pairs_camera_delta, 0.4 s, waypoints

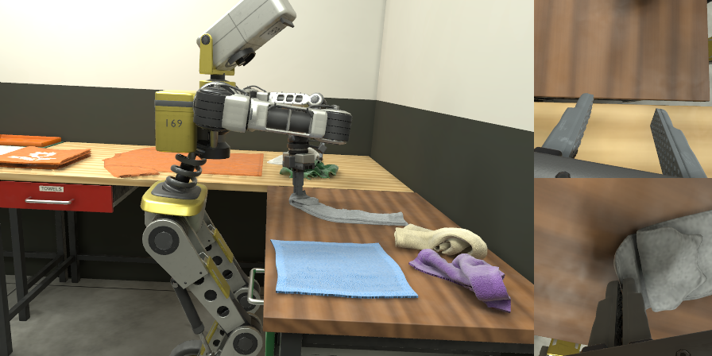R 100 40 1392, 1 99 15, 54 12 -83, 3. L 165 -85 1586, -12 96 -25, -98 -8 17, 55. Base. Camera 1184, 5 -97 -22

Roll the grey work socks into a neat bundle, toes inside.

R: position x=+12 y=-12 z=-23 rotation rx=+7.9 ry=-0.8 rz=+5.1 grip=+3 | L: position x=+0 y=+0 z=+0 | base forward=+0 left=+0 turn_left=+0.0
